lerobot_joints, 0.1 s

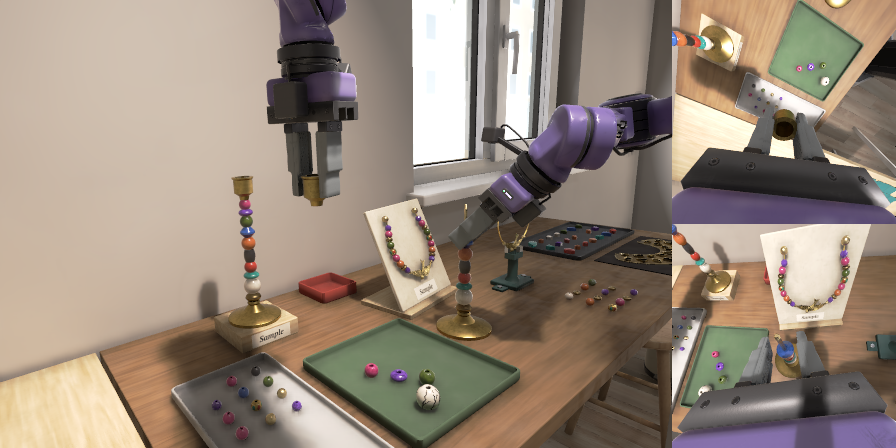R joints 83 26 87 121 -108 -109 -53, 487 -1 159, 71 5 -71, 7 -100 0, 36. L joints 148 21 18 87 -6 -81 137, 551 263 267, 0 0 -100, -99 -12 0, 30. Torso joints 761. Base. Camera 191 621 332, 66 -72 -22, -74 -67 -5
{"right_j1.pos": 82.7, "right_j2.pos": 26.0, "right_j3.pos": 87.5, "right_j4.pos": 120.8, "right_j5.pos": -108.5, "right_j6.pos": -109.1, "right_j7.pos": -53.2, "right_grip.pos": 38, "left_j1.pos": 148.0, "left_j2.pos": 21.5, "left_j3.pos": 18.5, "left_j4.pos": 86.9, "left_j5.pos": -6.4, "left_j6.pos": -81.4, "left_j7.pos": 137.1, "left_grip.pos": 32, "t1.pos": 761.1, "forward.pos": 0.0, "left.pos": 0.0, "turn_left.pos": 0.0}

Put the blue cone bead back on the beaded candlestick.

{"right_j1.pos": 83.3, "right_j2.pos": 26.3, "right_j3.pos": 86.5, "right_j4.pos": 124.7, "right_j5.pos": -106.7, "right_j6.pos": -112.4, "right_j7.pos": -48.6, "right_grip.pos": 38, "left_j1.pos": 148.1, "left_j2.pos": 21.5, "left_j3.pos": 18.5, "left_j4.pos": 86.9, "left_j5.pos": -6.4, "left_j6.pos": -81.4, "left_j7.pos": 137.2, "left_grip.pos": 0, "t1.pos": 760.9, "forward.pos": 0.0, "left.pos": 0.0, "turn_left.pos": 0.0}
